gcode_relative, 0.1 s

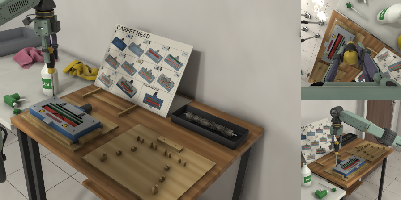R 684 373 222, 0 0 -100, 86 51 0, 31. Base. Camera 20 -667 706, 68 55 -48, 65 -76 4

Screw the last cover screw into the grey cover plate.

G91 G1 X0.9 Y0.5 Z-1.1 A0.0 B0.0 C0.0 S21.7
